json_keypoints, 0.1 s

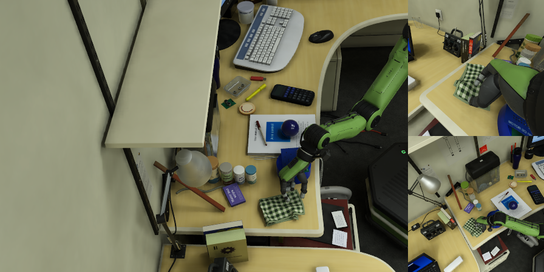R 746 -125 33, 21 38 -90, 88 -47 1, 21, tips 15 22 124, 15 71 125, 6 43 74, -10 40 66. Camera 1475 540 1452, -36 -57 -74, -77 63 -12
{"arm": {"points": [720.9, -170.2, 141.7, 728.3, -115.6, 33.2, 764.1, -134.6, 33.7], "thumb": [15.2, 21.7, 123.9], "index": [15.3, 71.1, 125.4], "middle": [6.2, 43.5, 74.4], "ring": [-9.8, 39.8, 66.0]}}

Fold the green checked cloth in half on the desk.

{"arm": {"points": [722.0, -170.9, 133.9, 730.4, -117.7, 25.1, 762.5, -134.7, 25.4], "thumb": [14.5, 24.4, 124.1], "index": [14.6, 67.6, 125.5], "middle": [6.1, 43.7, 75.0], "ring": [-9.8, 39.5, 66.1]}}
